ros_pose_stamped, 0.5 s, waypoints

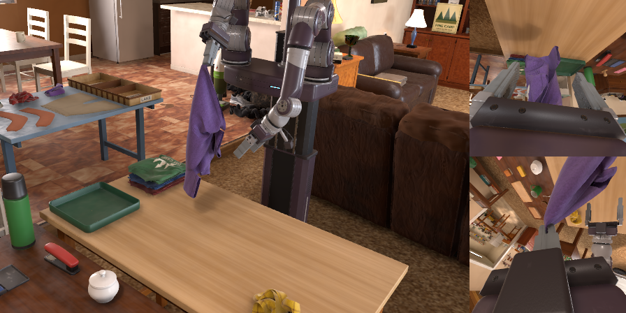R 454 -14 1392, 60 21 -77, -79 23 -56, 3. L 430 144 1110, 15 -58 -80, 99 8 12, 94. Base. Camera 1603 943 1711, -74 -53 -40, -60 80 5
right_pose: {position: {x: 0.4540, y: -0.0141, z: 1.3923}, orientation: {x: -0.609, y: 0.716, z: -0.122, w: 0.319}}
right_gripper: {position: 0.0033}
left_pose: {position: {x: 0.4300, y: 0.1443, z: 1.1105}, orientation: {x: 0.655, y: 0.686, z: -0.168, w: 0.269}}
left_gripper: {position: 0.0936}
base: {forward: 0.0000, left: 0.0000, turn_left: 0.000}

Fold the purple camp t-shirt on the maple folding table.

right_pose: {position: {x: 0.4540, y: -0.0141, z: 1.3923}, orientation: {x: -0.610, y: 0.715, z: -0.124, w: 0.317}}
right_gripper: {position: 0.0036}
left_pose: {position: {x: 0.4373, y: 0.1147, z: 1.0945}, orientation: {x: 0.682, y: 0.663, z: -0.168, w: 0.260}}
base: {forward: 0.0000, left: -0.0008, turn_left: 0.000}
